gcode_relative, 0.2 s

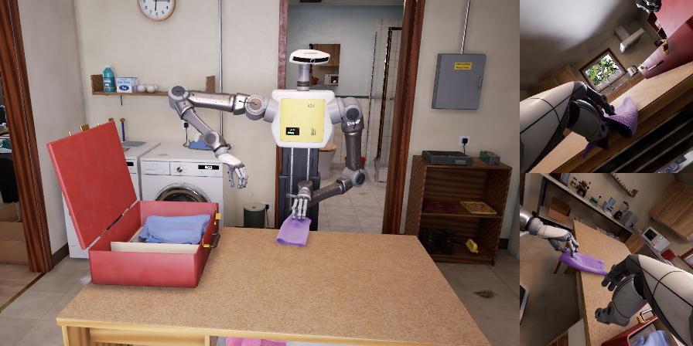R 394 -284 188, 7 12 -99, 57 81 14, 44, tips 14 21 134, 25 81 135, 6 81 135, -11 82 132. L 387 -9 35, 69 -7 -72, -72 7 -69, 0, tips 18 -46 133, 32 -59 134, 6 -64 136, -11 -56 132. Base. Camera 2147 -31 729, -96 -8 -27, -9 100 1

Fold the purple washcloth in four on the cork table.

T1 G91 G1 X0.0 Y0.0 Z0.0 A0.0 B0.0 C0.0 S43.9
T2 G91 G1 X-11.0 Y0.6 Z3.5 A0.0 B0.5 C0.0 S0.0
T2 M100 (middle) 0.6 2.0 -0.1
